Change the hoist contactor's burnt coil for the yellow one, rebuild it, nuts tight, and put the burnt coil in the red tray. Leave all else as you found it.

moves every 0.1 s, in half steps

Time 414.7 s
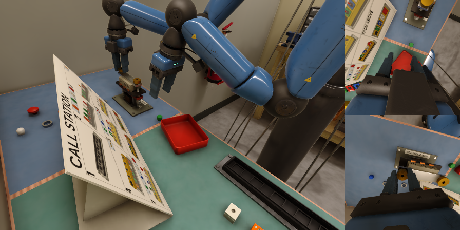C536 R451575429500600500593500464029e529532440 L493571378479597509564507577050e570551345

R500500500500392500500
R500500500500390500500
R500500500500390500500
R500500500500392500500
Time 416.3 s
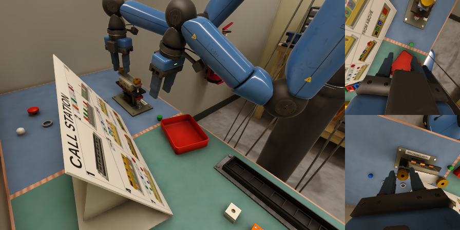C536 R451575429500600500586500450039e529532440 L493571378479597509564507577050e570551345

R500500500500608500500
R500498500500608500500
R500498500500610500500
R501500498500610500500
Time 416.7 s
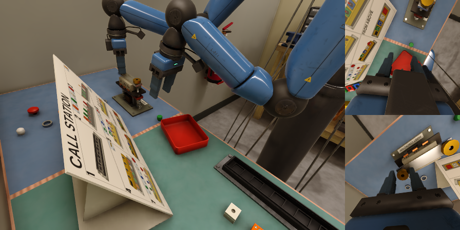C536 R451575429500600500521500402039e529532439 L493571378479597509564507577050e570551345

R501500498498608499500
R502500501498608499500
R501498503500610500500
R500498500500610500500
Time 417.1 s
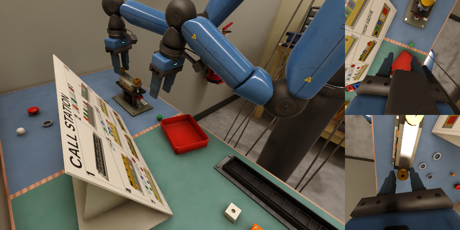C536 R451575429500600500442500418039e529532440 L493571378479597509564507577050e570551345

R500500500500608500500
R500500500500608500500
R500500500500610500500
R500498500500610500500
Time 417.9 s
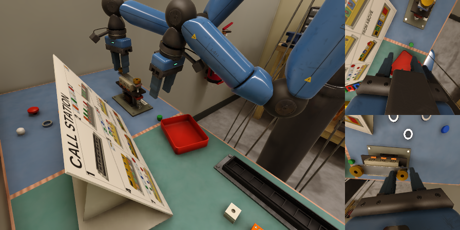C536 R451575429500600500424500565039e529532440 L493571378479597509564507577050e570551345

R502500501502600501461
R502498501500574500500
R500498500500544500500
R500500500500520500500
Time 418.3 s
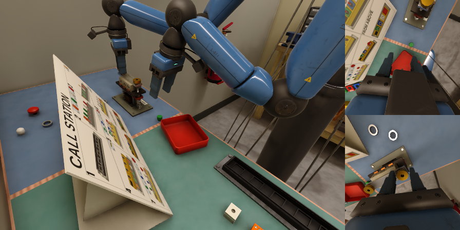C536 R451575429500600500463500593033e529532439 L493571378479597509564507577050e570551345

R500500500
hold
hold
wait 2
R500500500500478500500 L500500500496516502500
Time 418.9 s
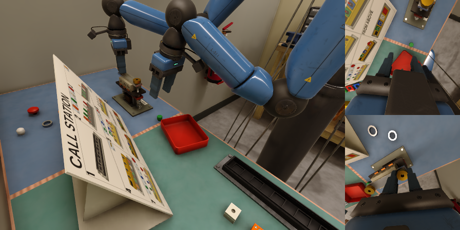C536 R451575429500600500461500592029e529532439 L493571378478597509565507576050e570551345

R500500500500450500500 L500500500492536505500
R500500500500424500500 L500498500485562505500
R500500500500402500500 L500498500480588507500
R500500500500392500500 L499500502479600508500
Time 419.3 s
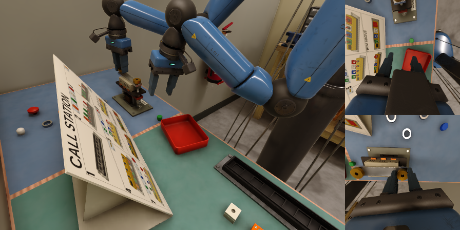C536 R451575429500600500414500552029e529532439 L493571378479597509594518530050e570551345

R500500500500392500500 L500500500478604510500
R500500500500392500500 L500500500477606512500
R500500500500390500500 L500500500477606512500
R500500500500390500500 L500500500476606509500
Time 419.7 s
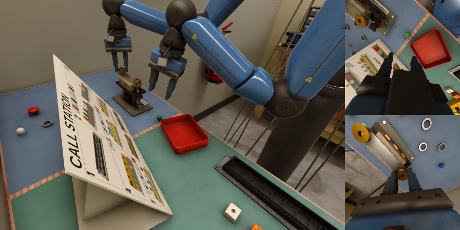C536 R451575429500600500404500472029e529532439 L493571378478597510584524451050e570551345

R500500500500392500500 L500500500476606509500
R500500500500390500500 L500500500478602510500
R500500500500390500500 L500498500478594510500
R500500500500392500500 L500498500484570507500
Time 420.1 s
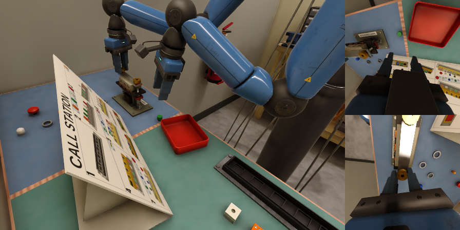C536 R451575429500600500456500410029e529532440 L493571378478597509527515405050e570551345

R500500500500392500500 L500500500491544504500
R500500500500390500500 L500500500496520502500
R500500500500390500500 L500500500499506502500
R500500500500390500500
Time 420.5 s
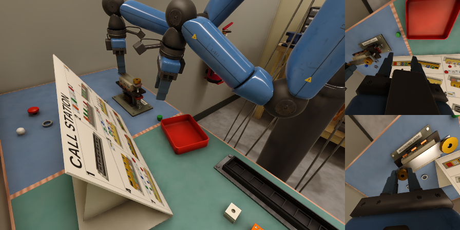C536 R451575429500600500537500407029e529532440 L493571378478597509513512402050e570551345

R500500500500390500500
R500500500500390500500
R500500500502392501500
R500500500502392501500
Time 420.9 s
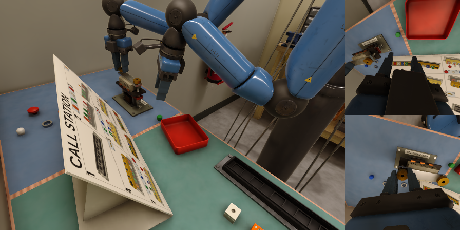C536 R451575429500600500593500464029e529532440 L493571378478597509513513402050e570551345

R500500500500390500500
R500498500500390500500
R500498500500392500500
R500496500500392500500
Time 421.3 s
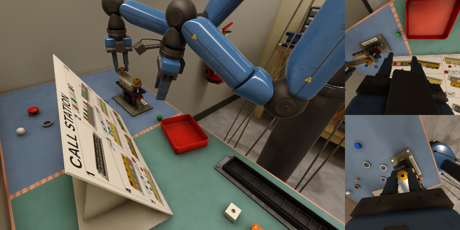C536 R451575429500600500589500545029e529532439 L493571378478597509513513402050e570551345

R500496500500390500500
R500496500499392502500
R500496500499398502500
R502496501500424500500
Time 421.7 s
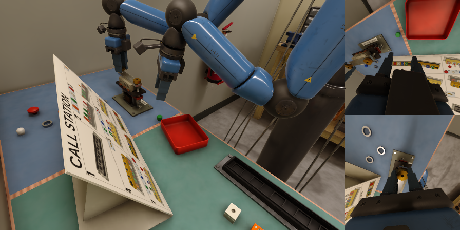C536 R451574429500600500533500595029e529532440 L493571378478597509513513402050e570551345

R502496501500452500500
R500498500500478500500
hold
hold
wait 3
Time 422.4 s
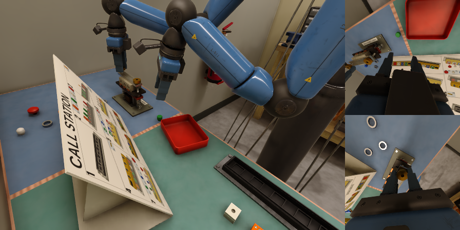C536 R451574429500600500518500598029e529532440 L493571378478597509513513402050e570551345

L502498501
hold
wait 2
R500494500 L491500511499504497500
R499488506 L480500525498510496500
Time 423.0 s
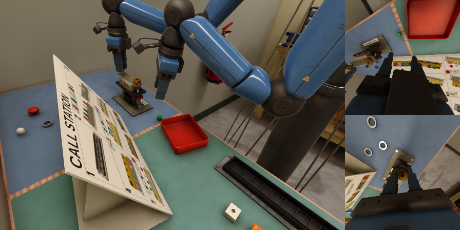C536 R451573429500600500518500598029e529532440 L492571380479597509511512401050e569551346

R495486527500508500500 L464500546494518494500
R490488552500518500500 L448500564490526489500
R486500575500528500500 L438500577490530485500
R482520589500534500500 L437500579489532484500
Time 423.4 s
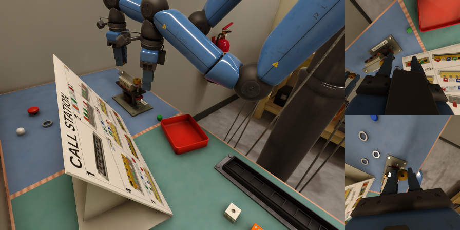C536 R449572442500600500534500594029e527531444 L480571394490599506492505400050e553546355

R484548586500538500500 L442500570489532484500
R486570571502538501500 L453500560490530485500
R490584557502536501500 L467506541494524490500
R491590546502532501500 L482512522498516496500
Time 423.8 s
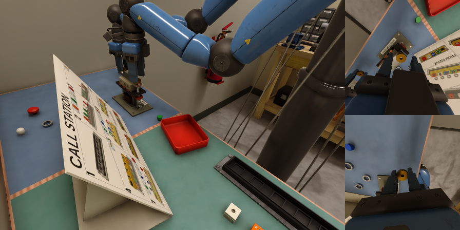C536 R446589457501600500559500581029e526530451 L471572406500600500472500404050e537536366

R495588532502522501500 L493518508
R499578518501512503500 L499518502502502501460
R499560506499506502500 L501514498502500501460
R500542500 L501510498500500500460
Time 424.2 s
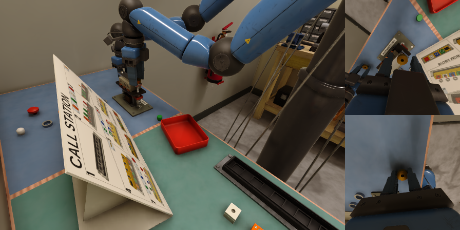C536 R445604460500600500566500575029e523527453 L470576407500600500470500405045e537535367

R501524498
R500512500502500501518 L500500500500500500463
hold
R501502498500500500500
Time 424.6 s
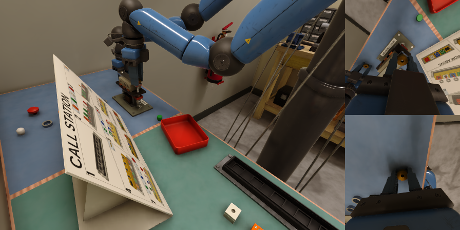C536 R445607461500600500566500575034e522526453 L470576407500600500470500405029e537535367

hold
hold
hold
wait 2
R500494500 L500498500500478500500
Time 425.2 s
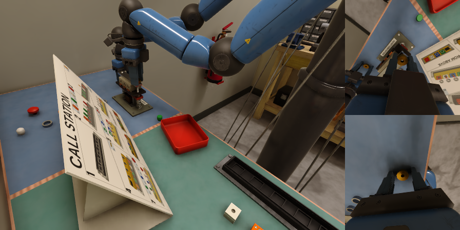C536 R445607460500600500566500575047e522526453 L470576407500600500470500405029e537535367

R500486500 L500498500500450500500
R500468500 L500498500500422500500
R499450502500500500530 L500498500500402500500
R495434509500502500500 L500498500499394502500
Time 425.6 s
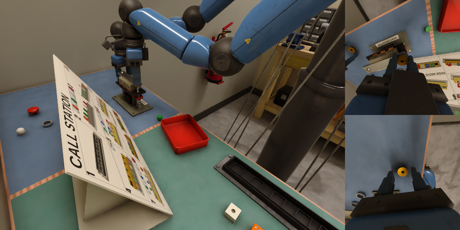C536 R445600460500600500566500575047e524528453 L470576407501600500524500403029e537535367

R491424515500506500500 L500498500499392502500
R482416526500510500500 L500498500500390500500
R475416534500512500500 L500498500500390500500
R474422536498514499500 L500498500500392500500
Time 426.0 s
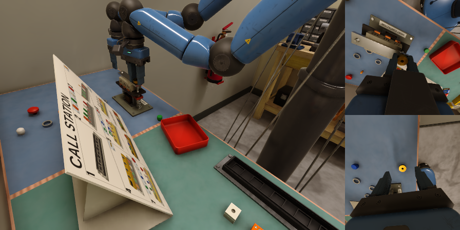C536 R441582466499600500571500571072e521525456 L470576407500600500588500452029e537535367

R476430532499514497500 L500498500500392500500
R483450525501510498500 L500498500500390500500
R491472515 L500498500500390500500
R496486507 L500498500500390500500
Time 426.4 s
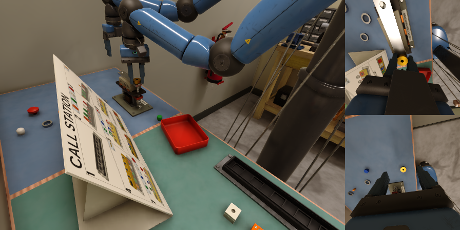C536 R438571472500600500576500565077e516519459 L470576407500600500595500533029e537535367

L500498500500392500500
L500498500500390500500
L500498500500390500500
L500498500500390500500
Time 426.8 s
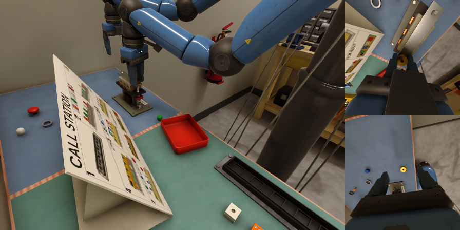C536 R437571472500600500576500565077e516518459 L470576407500600500540500592029e537535367

L500498500500392500500
L502498501500392500500
L502498501500390500500
L502498501500390500500
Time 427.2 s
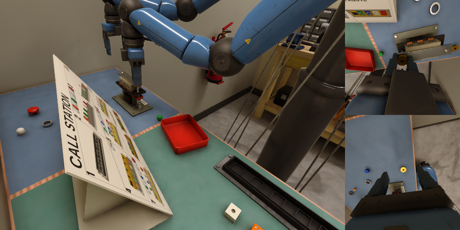C536 R437571472500600500576500566077e516518459 L470576407500600500459500591029e537535367

L502498501500390500500
L502498501500392500500
L502498501500392500500
L500498500500390500500
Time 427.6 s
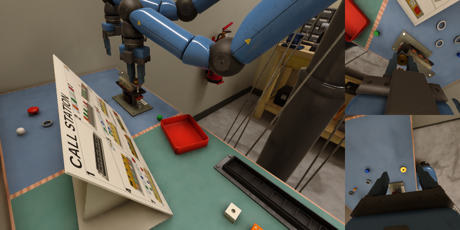C536 R437571472500600500576500566077e516518459 L470576407500600500405500531029e537535367

L500498500500390500500
L500498500500392500500
L500498500500402500510
L500498500500430500500
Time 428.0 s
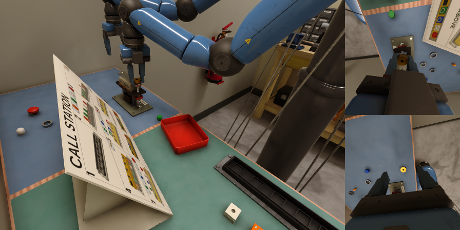C536 R437571472500600500576500566077e516518459 L470576407500600500411500454029e537535367

L500498500500464500500
L500498500500504500500
L502498501500540500500
L502500501500576500500
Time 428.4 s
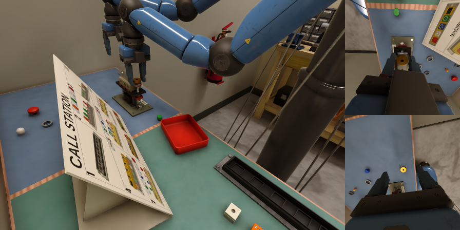C536 R437571472500600500576500566077e516518459 L470576407500600500412500453039e537535367

L500500500500598500500
L501500498500606500500
L501498498500610500500
L500500500500610500500
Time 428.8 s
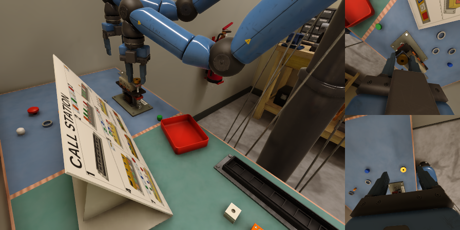C536 R437571472500600500576500566077e516518459 L470576407500600500404500529039e537536367

L500500500500608500500
L502500501500608500500
L502498501500610500500
L500498500500610500500
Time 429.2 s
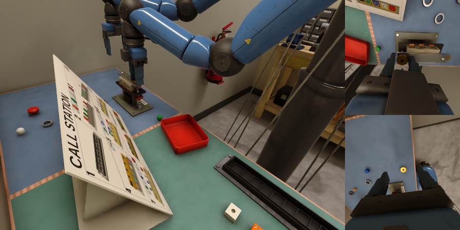C536 R437571472500600500576500566077e516518459 L470576407500600500457500590039e537536367

L501500498500608500500
L501500498500608500500
L500500500500610500500
L500498500500610500500
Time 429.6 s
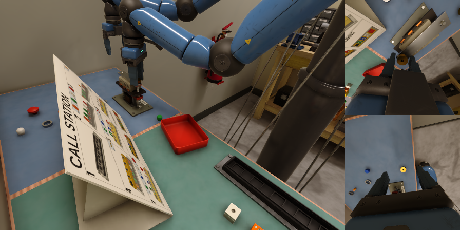C536 R437571472500600500576500566077e516518459 L470576407500600500537500593039e537536367

L500498500500610500500
L500500500500608500500
L502500501500608500500
L502498501500610500500
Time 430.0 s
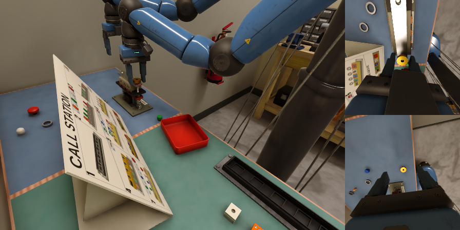C536 R437571472500600500576500566077e516518459 L470576407500600500594499535039e537535367

L500498500499610502500
L500500500499608502500
L500500500500608500500
L501500498500610500500
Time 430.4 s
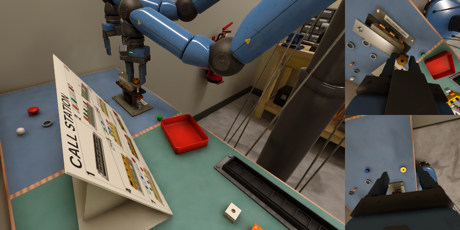C536 R437571472500600500576500566077e516518459 L470576407500600500589500454039e537535367

L501498498500610500500
L500500500500608500500
L500500500500608500500
L500500500500608500500
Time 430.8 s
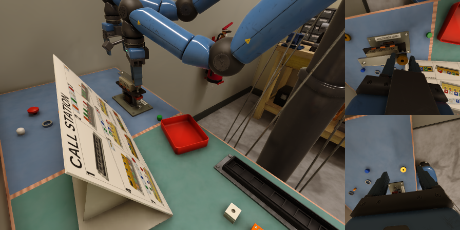C536 R437571472500600500576500566077e516518459 L470576407500600500526500404039e537535367

L502498501500600500461
L502498501500570500500
L500500500500540500500
L501500498
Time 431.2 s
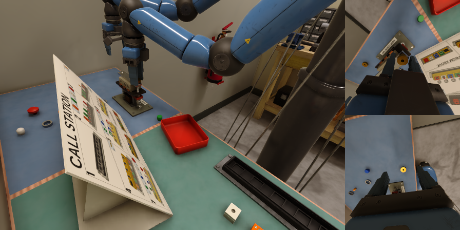C536 R437571472500600500576500566077e516518459 L470576407500600500472500404039e537535367

L501498498500504500500
hold
hold
hold
hold
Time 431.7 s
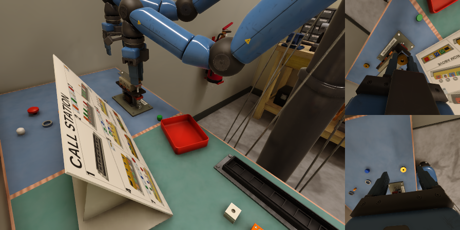C536 R437571472500600500576500566077e516518459 L470576407500600500470500405029e537535367

L500500500500478500500
L500500500500452500500
L500500500500424500500
L500500500500402500500
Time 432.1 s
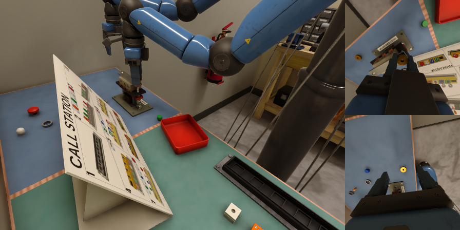C536 R437571472500600500576500566077e516518459 L470576407500600500504500400029e537535367

L500500500500392500500
L500500500500390500500
L500500500500390500500
L500500500500392500500
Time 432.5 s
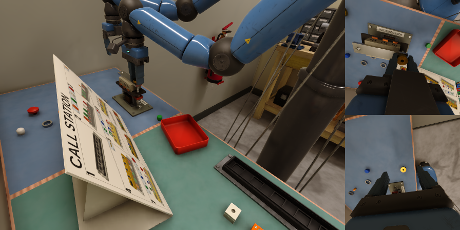C536 R437571472500600500576500566077e516518459 L470576407500600500576500435029e537535367

L500500500500392500500
L500500500500390500500
L500500500500390500500
L500500500500390500500
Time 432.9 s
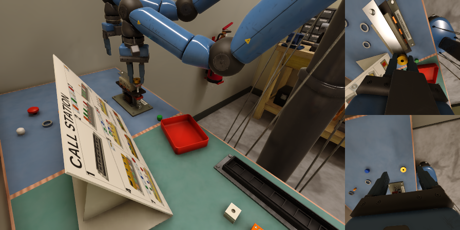C536 R437571472500600500576500566077e516518459 L470576407500600500599500512029e537535367

L500500500500390500500
L500500500500392500500
L500500500500392500500
L500500500500390500500
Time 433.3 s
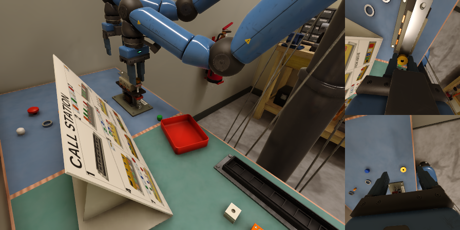C536 R437571472500600500576500566077e516518459 L470576407500600500558500581029e537535367

L500500500500390500500
L500500500498392499500
L502500501498390499500
L502500501500390500500
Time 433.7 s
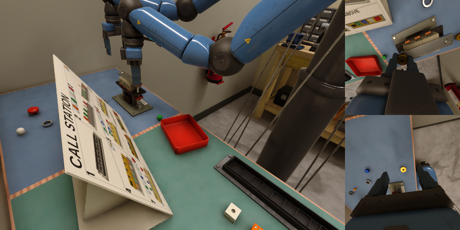C536 R437571472500600500576500566077e516518459 L470576407500600500479500598029e537535367

L502500501500392500500
L502500501500392500500
L502500501500390500500
L502500501500390500500
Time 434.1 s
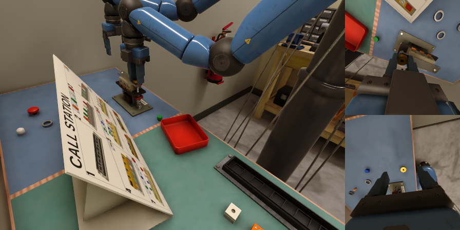C536 R437571472500600500576500566077e516518459 L470576407500600500414500550029e537535367

L500500500500390500500
L500500500500392500500
L500500500500394500500
L500500500500400500510
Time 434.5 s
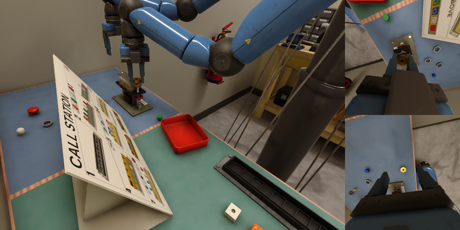C536 R437571472500600500576500566077e516518459 L470575407500600500404500471029e537535367

L500500500500428500509
L500500500500464500500
L500500500500506500500
L500500500500542500500
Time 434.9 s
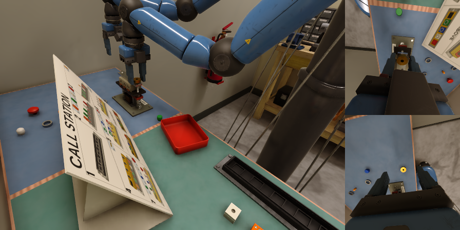C536 R437571472500600500576500566077e516518459 L470576407500600500417500444038e537535367

L502498501500574500500
L502498501500598500500
L500498500500608500500
L500500500500608500500
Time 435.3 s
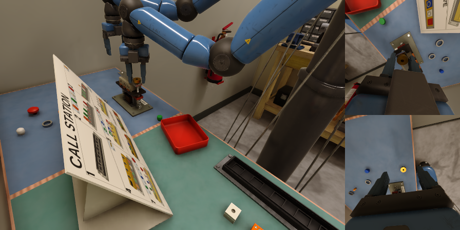C536 R437571472500600500576500566077e516518459 L470575407500600500400500509038e537535367

L500500500500608500500
L500500500500610500500
L500498500500610500500
L501498498500608500500
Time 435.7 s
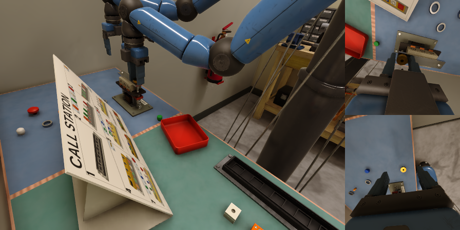C536 R437571472500600500576500566077e516518459 L470576407500600500439500580038e537535367

L501500498500608500500
L500500500500610500500
L500500500500610500500
L500498500500608500500
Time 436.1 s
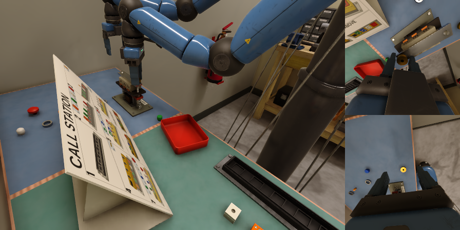C536 R437571472500600500576500566077e516518459 L470576407500600500518500598038e537535367

L502500501500608500500
L502500501500610500500
L500500500500610500500
L500498500500610500500
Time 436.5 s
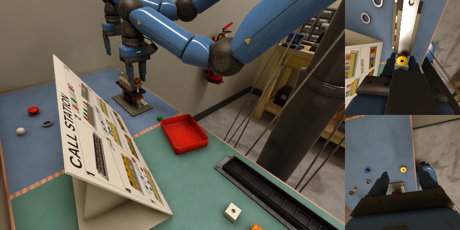C536 R437571472500600500576500566077e516518459 L470576407500600500585500553038e537535367

L501498498500608500500
L501498498500608500500
L500500500500610500500
L500500500500610500500
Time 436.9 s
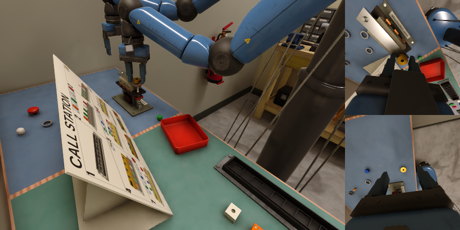C536 R437571472500600500576500566077e516518459 L470575407501600500596499474038e537535367

L502500501500608500500
L502498501502608501500
L500498500502610501500
L501500498500610500500
